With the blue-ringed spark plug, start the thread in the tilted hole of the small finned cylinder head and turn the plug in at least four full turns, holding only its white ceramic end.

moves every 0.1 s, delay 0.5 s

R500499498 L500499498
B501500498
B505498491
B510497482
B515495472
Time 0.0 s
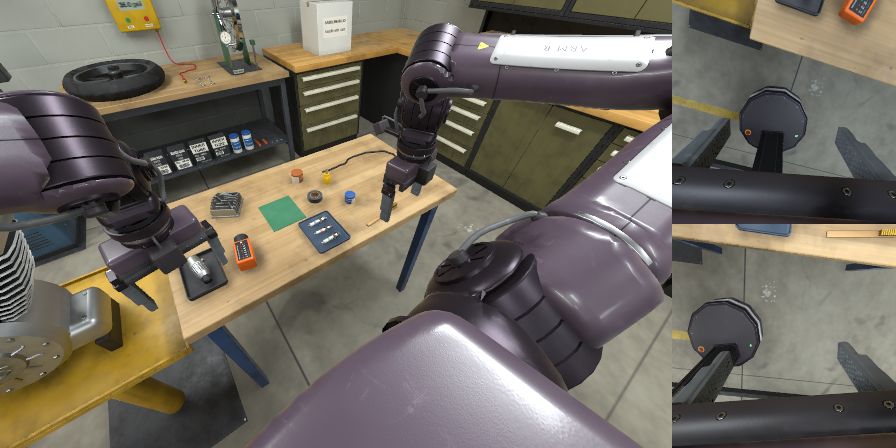C547 R536600357500600500569500572110e592520310 L437597306500600500569500572110e427498232 E454547

B520493464
B524491456
B527490449
R501499498 B531489442
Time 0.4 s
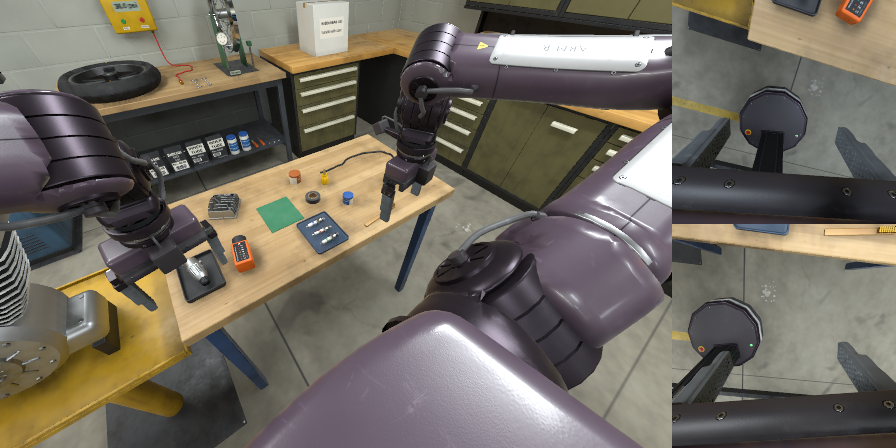C547 R536599357500600500569500572110e592520311 L437597306500600500569500572110e427498233 E454547

B534488436
B537486431
B539485427
B541484424
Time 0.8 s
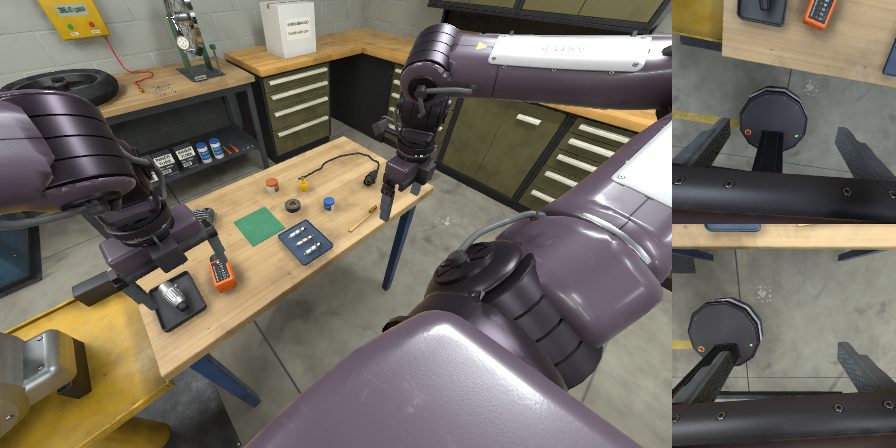C547 R536600357500600500569500572110e592520310 L437598306500600499569500572110e427499232 E454547

B542483421
B542483419
B542484419
B542484421
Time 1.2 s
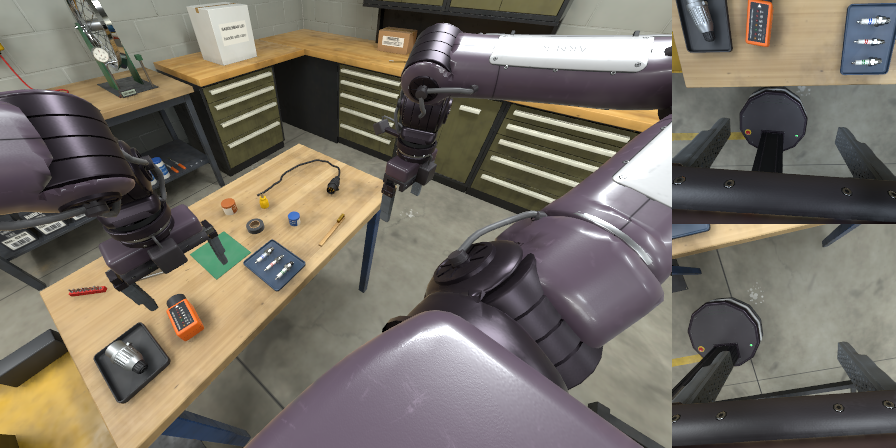C547 R536600357500600500569500572110e592520310 L438597306500600500569500572110e427498232 E454547

B541484423
B540485426
B537486430
B535487435
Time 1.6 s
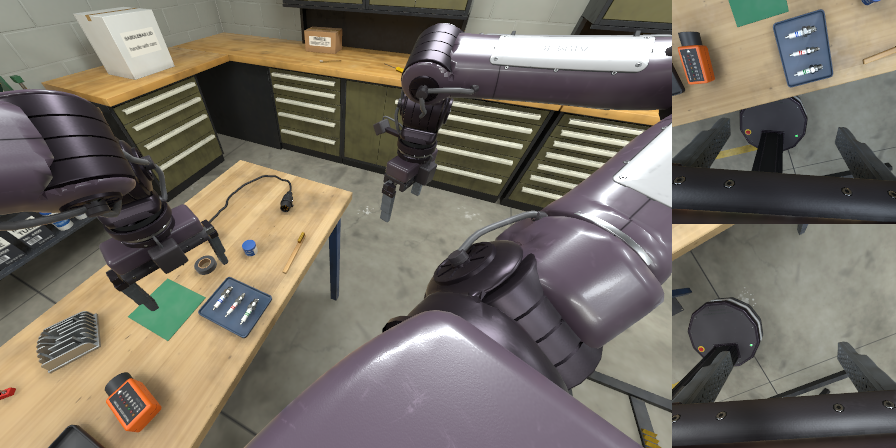C547 R536600357500600499569500572110e593520309 L438597305500600499569500572110e427498231 E454547

B532488440
L501499497 B528489447
B524491454
B520493462
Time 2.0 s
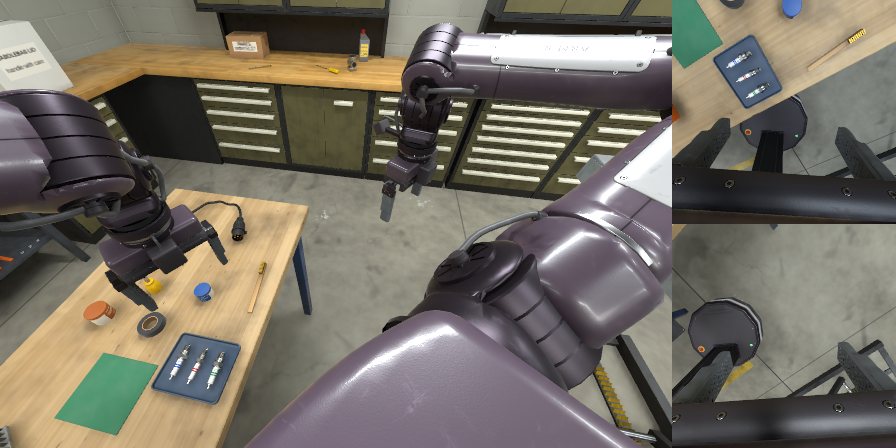C547 R536600357500600500569500572110e593520309 L438597305500600499569500572110e427498231 E454547

B516495470
B511496480
B507498488
hold
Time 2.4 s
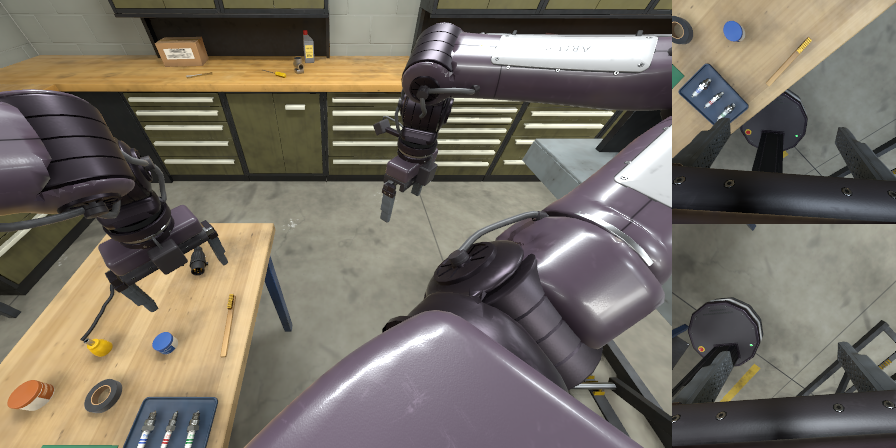C547 R536600356500600500569500572110e592520309 L438597305500600499569500572110e427498231 E454547

hold
hold
hold
hold
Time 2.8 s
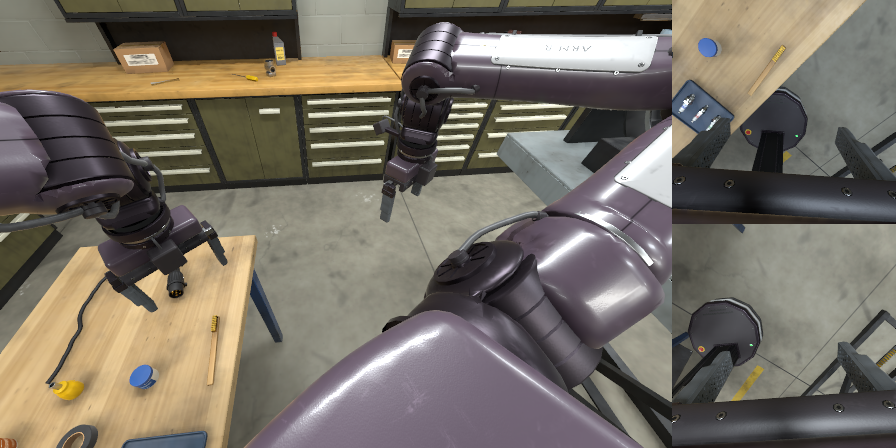C547 R536600356500600500569500572110e592520309 L438597305500600499569500572110e427498231 E454547

hold
E510501
E532502
E562504
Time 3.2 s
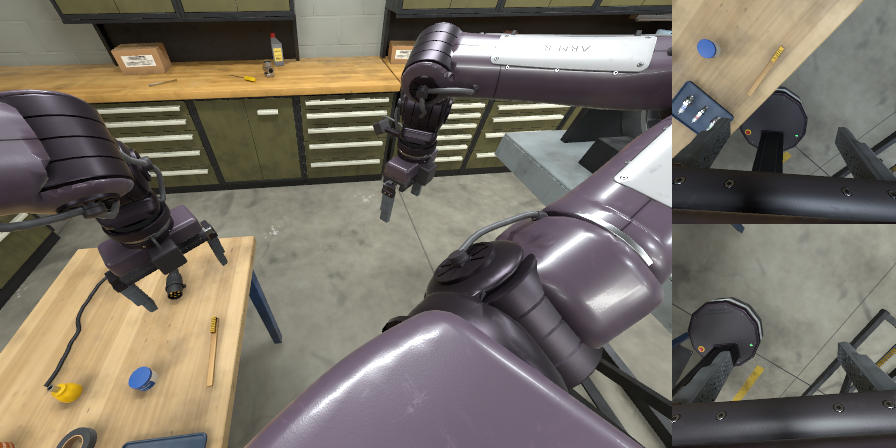C547 R536600357500600500569500572110e592520310 L437597306500600500569500572110e427498232 E454547

E592506
E620508
E641510
E654510
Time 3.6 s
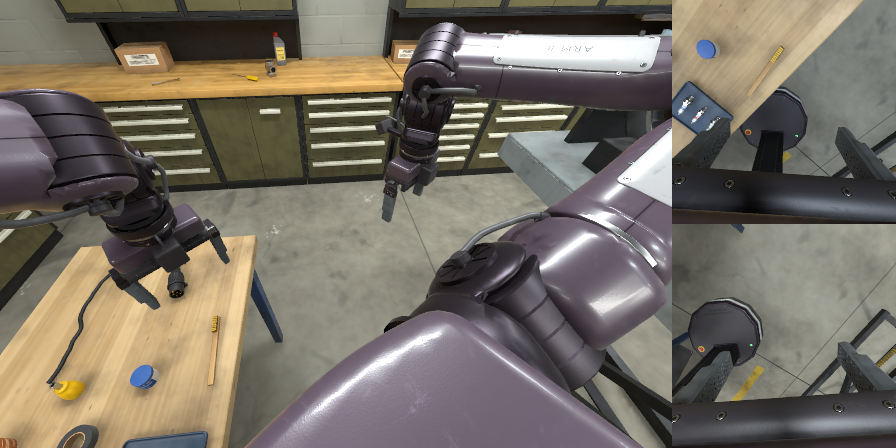C547 R541600355500600500572500569110e595520305 L441597308500600499572500569110e427498235 E457547

E659511
E656510
E643510
E622508
